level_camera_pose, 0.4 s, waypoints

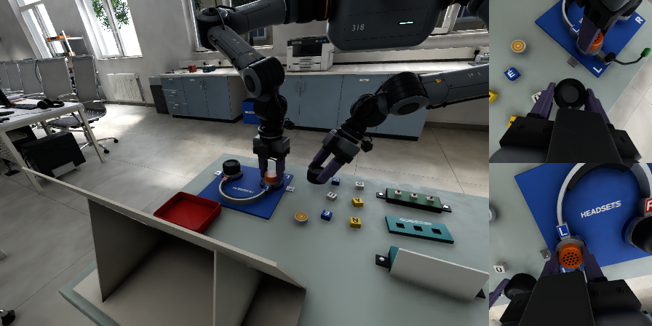R 54 369 571, 0 100 0, -83 0 55, 44. L 188 361 552, -57 82 -5, -9 0 100, 58. Base. Camera 412, -4 49 87, 100 8 0
R513592393500600500417500555044 L547590388443582495491500600058 B500500500

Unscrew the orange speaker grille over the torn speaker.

R513592393500600500401500515035 L547590388443582495491500600048
